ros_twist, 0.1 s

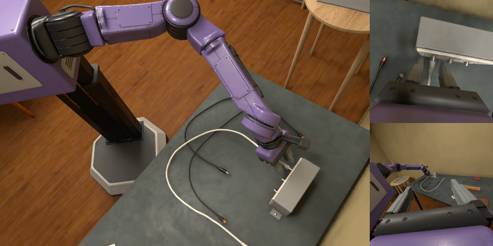R 414 -118 374, 8 99 -7, 99 -8 -6, 94. L 389 758 49, 33 33 -89, 71 -71 0, 40. Camera 608 583 820, -47 -13 -88, 8 98 -18

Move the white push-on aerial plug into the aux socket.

right_twist: {linear: {x: 0.000, y: 0.000, z: 0.000}, angular: {x: 0.00, y: 0.00, z: 0.00}}
right_gripper: {position: 0.094}
left_twist: {linear: {x: 0.001, y: 0.004, z: -0.004}, angular: {x: 0.00, y: 0.00, z: 0.00}}
left_gripper: {position: 0.000}
